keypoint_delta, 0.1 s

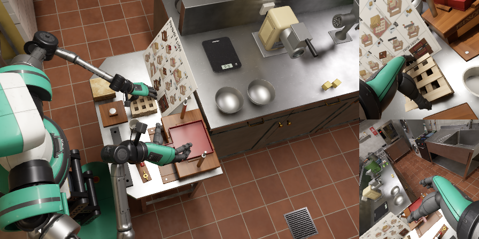R 59 888 352, 34 56 76, 84 18 -51, 96, tips 15 -12 123, 21 106 124, 4 106 125, -13 107 122, -28 104 102. L -69 1371 730, 0 100 0, -95 0 -31, 96, tips 14 24 117, 21 -117 117, 4 -117 119, -12 -118 115, -28 -107 100. Base. Camera 1424, 8 90 42, 100 -9 0

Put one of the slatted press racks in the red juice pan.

R500500500 L507480487500500500500500500t498494502i500509504m500505502r500503502l500499500
